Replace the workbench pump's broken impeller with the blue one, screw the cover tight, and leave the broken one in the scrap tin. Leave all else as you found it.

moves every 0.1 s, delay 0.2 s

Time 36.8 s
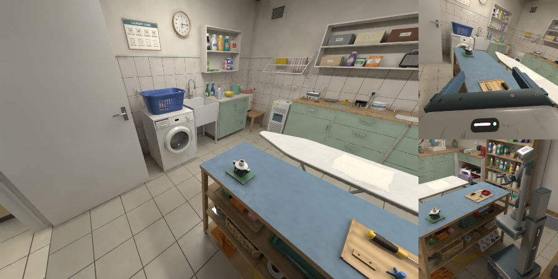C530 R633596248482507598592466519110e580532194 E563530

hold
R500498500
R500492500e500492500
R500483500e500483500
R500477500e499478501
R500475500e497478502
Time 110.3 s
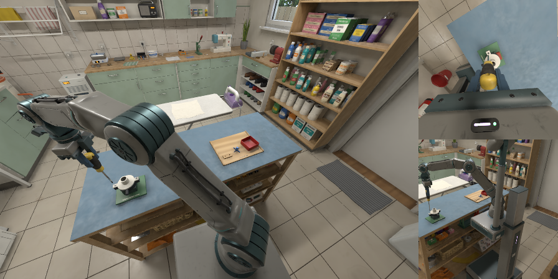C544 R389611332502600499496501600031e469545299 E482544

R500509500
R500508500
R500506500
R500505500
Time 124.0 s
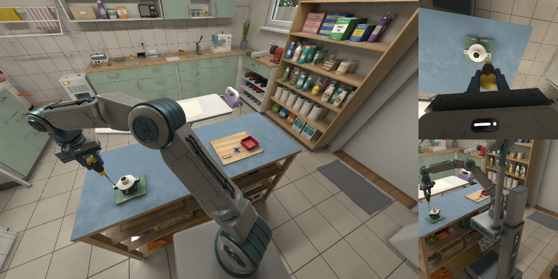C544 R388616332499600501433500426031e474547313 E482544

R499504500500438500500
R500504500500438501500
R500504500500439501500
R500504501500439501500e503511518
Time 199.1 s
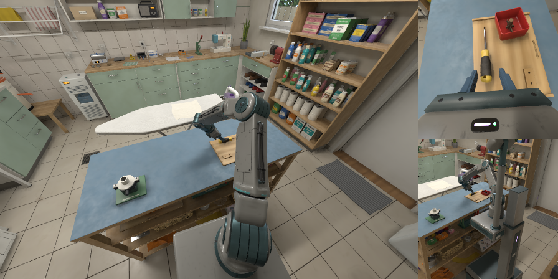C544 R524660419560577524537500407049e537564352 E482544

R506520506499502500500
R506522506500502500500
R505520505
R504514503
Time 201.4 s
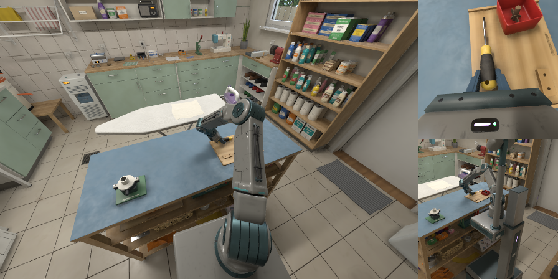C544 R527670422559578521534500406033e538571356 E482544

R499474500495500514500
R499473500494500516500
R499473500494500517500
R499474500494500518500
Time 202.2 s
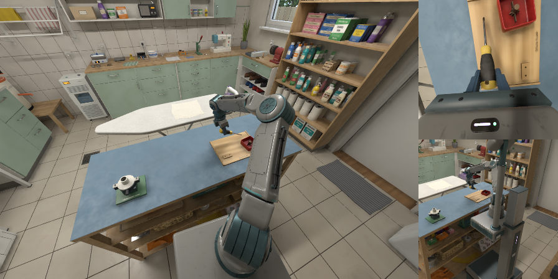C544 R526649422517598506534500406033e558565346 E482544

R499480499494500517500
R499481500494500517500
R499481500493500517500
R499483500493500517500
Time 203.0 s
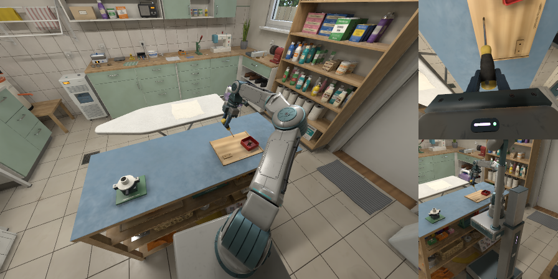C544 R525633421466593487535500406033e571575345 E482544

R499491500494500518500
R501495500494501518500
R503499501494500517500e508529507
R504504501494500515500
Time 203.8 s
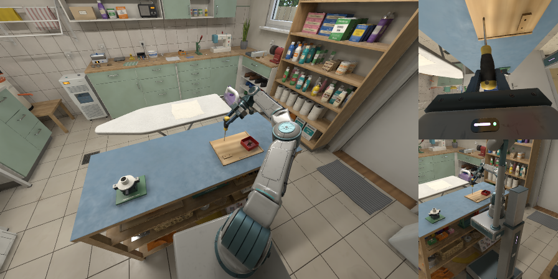C544 R527632422429565474534499406033e577595350 E482544

R500503500
R499503500
hold
hold
R499503500500500500505
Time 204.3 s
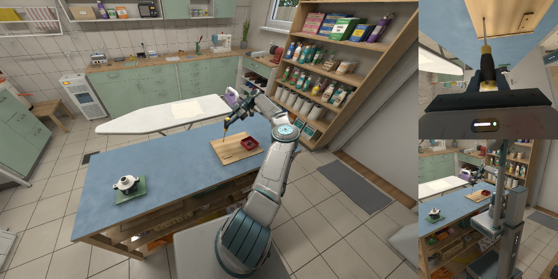C544 R527633422427563473534500406033e577597351 E482544

R499504500
R499504500500500499500
hold
R499504500501500497500
R499505500502500494500
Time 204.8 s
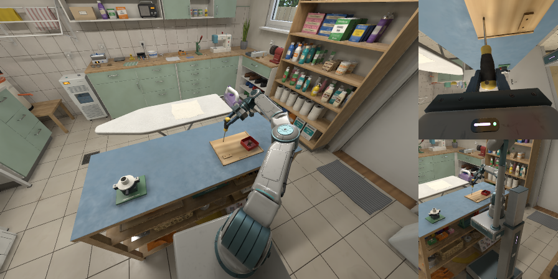C544 R527633422427563473534500406033e577597351 E482544

R500505501503500491505
R501506501504500488500
R501506501505500486500
R501506501505500486500
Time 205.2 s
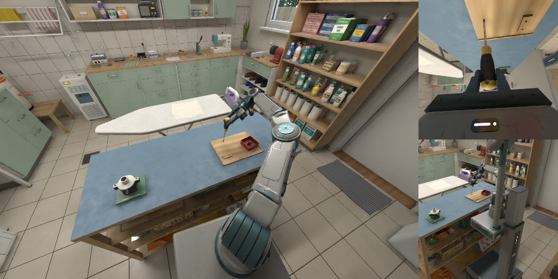C544 R527633422434571475535500406033e576592350 E482544

R501507502505500486500
R501507501505500486500
R501507501505501486500
R502507501505501486500
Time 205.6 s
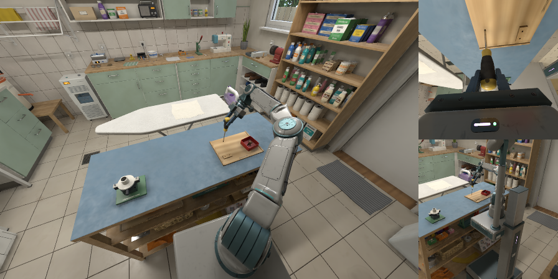C544 R528634423447582480535500406033e575584348 E482544

R502507501505500485500
R502507501505500485500
R502507500504500485505
R502507500504500486505
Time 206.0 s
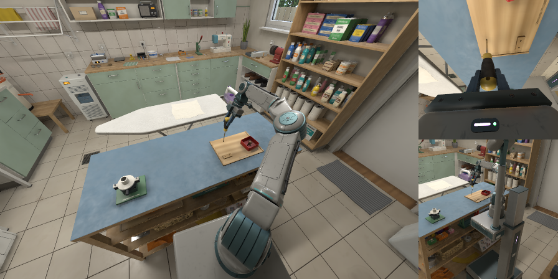C544 R528634423466593488534501406032e572576346 E482544

R503507501504500485500
R503507501504500486500
R503507501503500488500
R503507500503500490500
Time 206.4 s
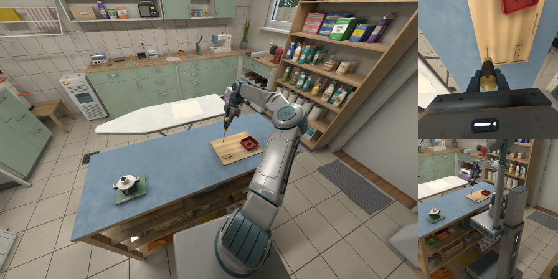C544 R529635423481598494534500406032e567569345 E482544

R503507500502500493500
R502507500501500495500
hold
hold
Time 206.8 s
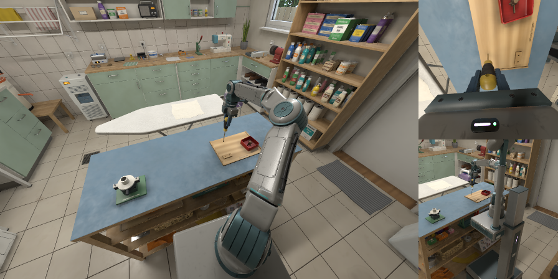C544 R529635423492600498534501406032e565566344 E482544

R502507500499500499490
hold
hold
R501507500
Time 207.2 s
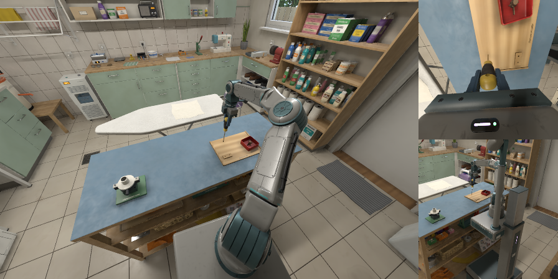C544 R529635423492600498534500406031e565566344 E482544

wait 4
R501503500
R501498500
R497488499500498498500
R492476497501496499500
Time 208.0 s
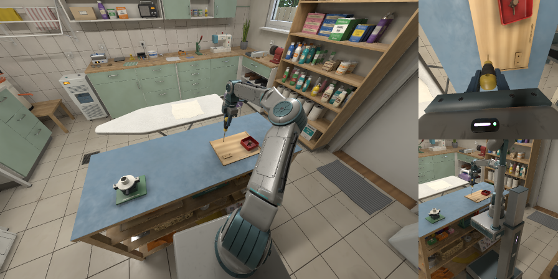C544 R529635423492600497534500406031e565566344 E482544

R484467494501492500500
R477463493501489500500
R470461492501486500500
R465462490501483500500e483490499
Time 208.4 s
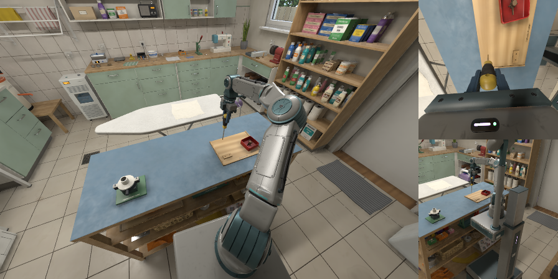C544 R525624421494600497542500409031e560560342 E482544

R462469487501481499500e484492501
R460478485501480499500
R456488483501478500500
R454494481501477500500
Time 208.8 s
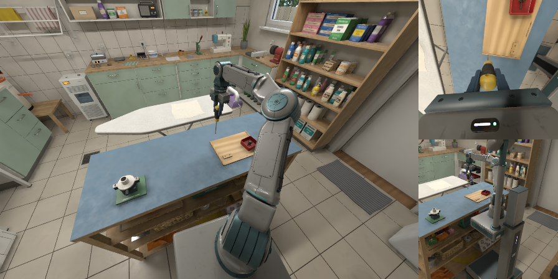C544 R510610417496600498564501423031e553556342 E482544

R452498478501475500500
R450499476501474500500
R452500475501475500500e483501505
R454500474501475500500e484502505
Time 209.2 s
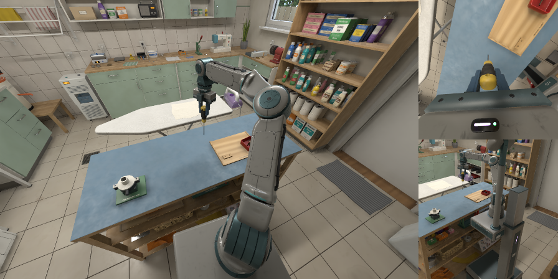C544 R490607408497600498587501450031e546554342 E482544

R455500473501475500500e482502505
R454499471500475500500
R455500470500475500500
R457500469500475500500
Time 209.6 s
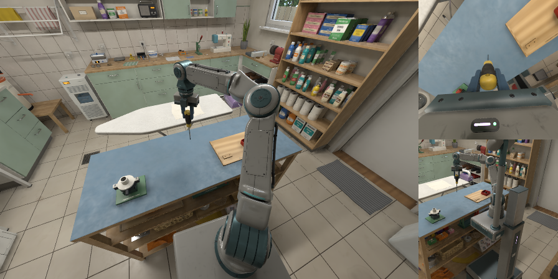C544 R469607397498600498599501486031e537555345 E482544

R459500468501475500500
R460500467501474500500
R460500465500474500500e476505505
R460499464499474500500e474507505
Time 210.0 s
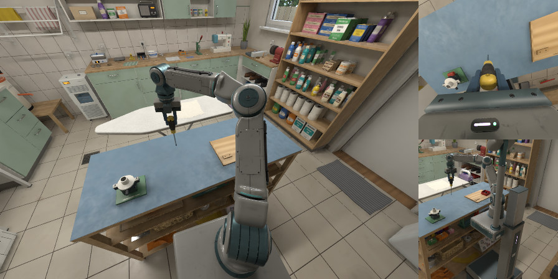C544 R451607384500600498597500524031e528555345 E482544

R461500464500474500500e473505502
R463499462500474500500e472504500
R464499460500474500500e471505500
R464500459499473500500
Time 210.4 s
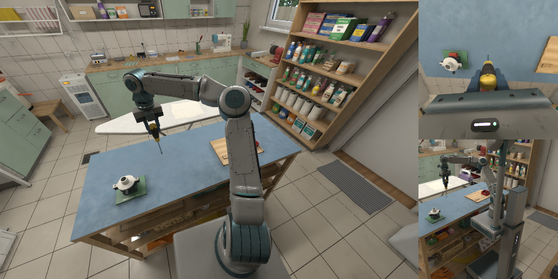C544 R434607369501600498581500559031e516557347 E482544

R466500459499473500500
R469499461500474500500
R475501466500478500500
R480504472499483500500
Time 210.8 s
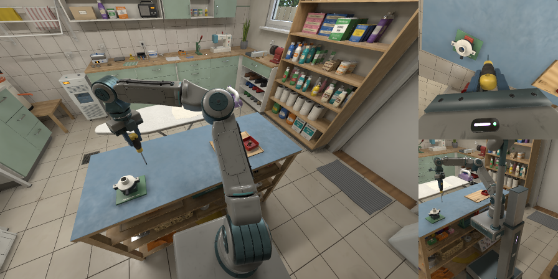C544 R419607351503600498551500586031e503559345 E482544

R487506482499489500500
R493507490500494500500
R498506496
R500503499
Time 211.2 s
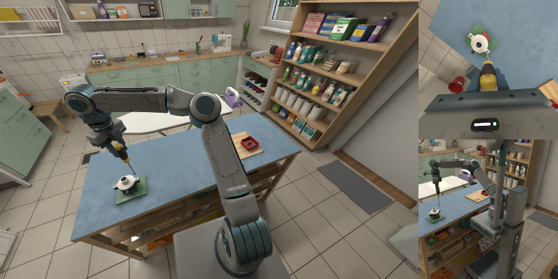C544 R411609341504600498531501595031e496561344 E482544

hold
hold
R500500500
hold
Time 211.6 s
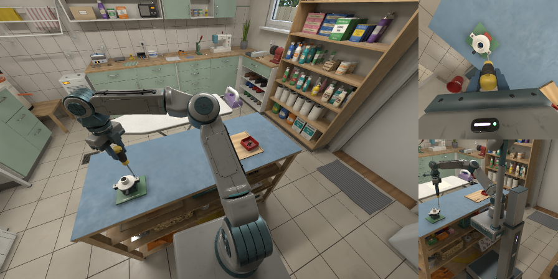C544 R411611341504600498530500595031e496561344 E482544

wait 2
R500503501
R499507502
R499510502
R499510502500499500500e499508505
R500509501
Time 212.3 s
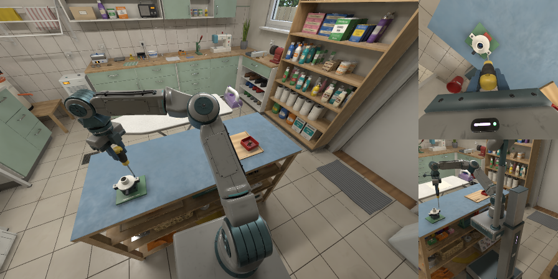C544 R411613341504600498530500595031e496562345 E482544

R500508500
R500505500
R500504500
hold
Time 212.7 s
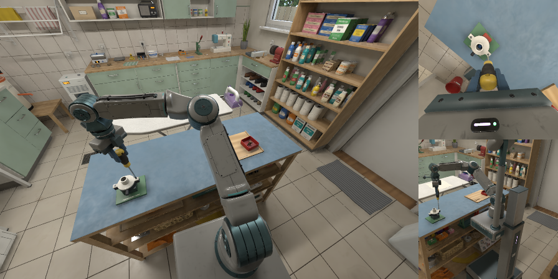C544 R410616342503600499529500596031e495564346 E482544

hold
R500504500499523499500
R499504500499546499500
R499504500500555499500e503487491
R499504499500556499500e503487491
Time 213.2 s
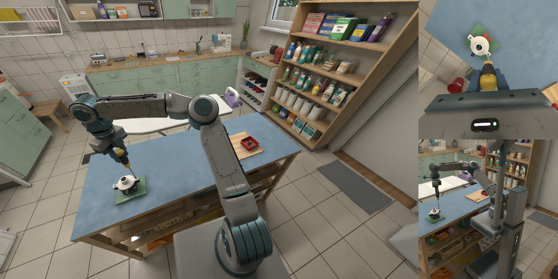C544 R410616342503600497550501587031e496561344 E482544

R499503500500556499500e503485489
R499503500500553499500
R499503500500541500500
R499503500500528500500
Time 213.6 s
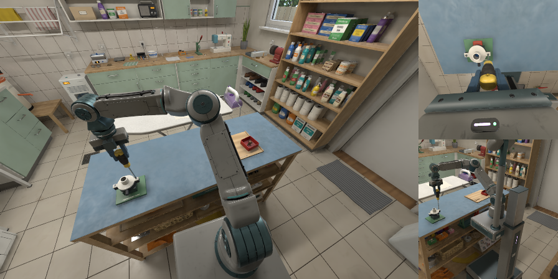C544 R410616342501600496597500524031e497555340 E482544

R499503500500521500500
R499503500500519500500
R499503500500518500500
R499503500500518500500
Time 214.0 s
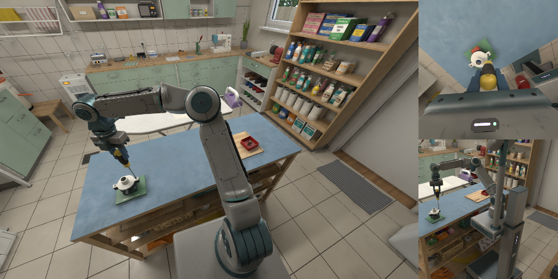C544 R410616342500600496599499483031e497552337 E482544

R499503500500519500500
R499503500500519501500e502497497
R499503500500519501500
R498503501500519500500
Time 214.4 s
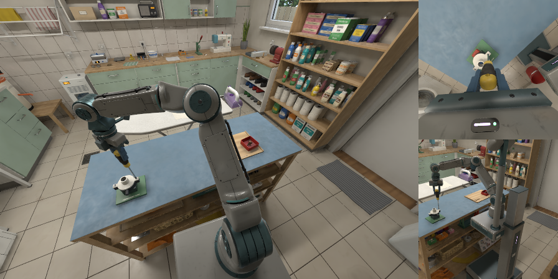C544 R410616342500600497590499457031e497550334 E482544

R498503500500519500500
R499503500500521501500
R499503500500533501500
R499503501500544500500
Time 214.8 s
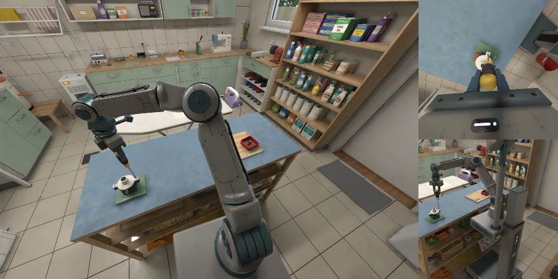C544 R410616342499600497575499434031e497547332 E482544

R498503500500532500500
hold
R499503500500502501500
hold
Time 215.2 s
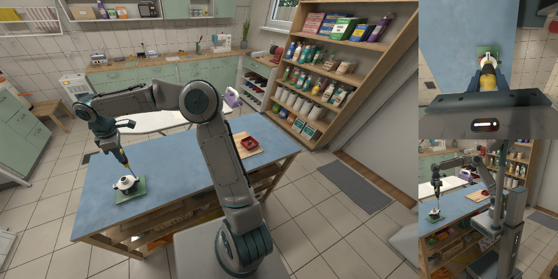C544 R410616342498600498538499407031e496544328 E482544

R499503500500504501500
R500504500500523501500e501496496
R500505500501543500500e499491489
R500505500501554500500e496489484
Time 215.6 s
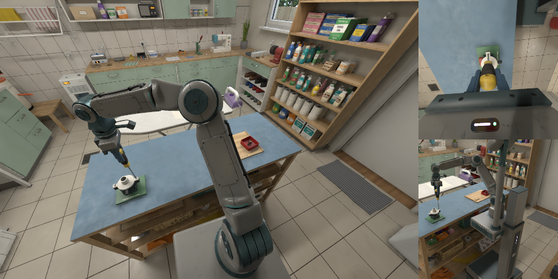C544 R410616342498600498531499405031e496543327 E482544

R499505501500556499500
R499505501500556499500
R500505501500556499500
R500505501501556500500
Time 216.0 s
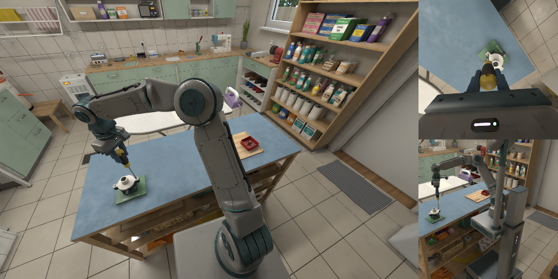C544 R410616342498600501456500410031e494539320 E482544

R500505501500556499500
R500505501500556499500e492498490
R500505501501556499500e493499491
R500505501501556499500
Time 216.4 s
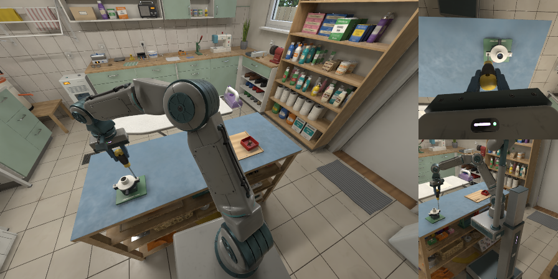C544 R411616342500600502404500471031e491537314 E482544

R500505501500553499500
R500505501500534500500
R500505500501513500500
hold
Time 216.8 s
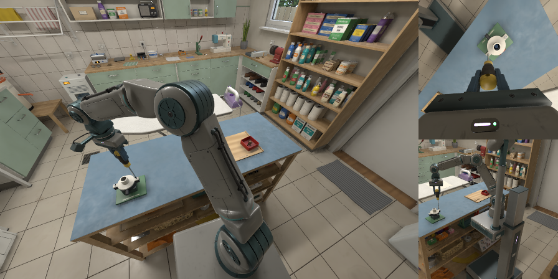C544 R411616342502600501411501545031e488537310 E482544

hold
R500498501
R500493501500496500500
R500492500500476500500
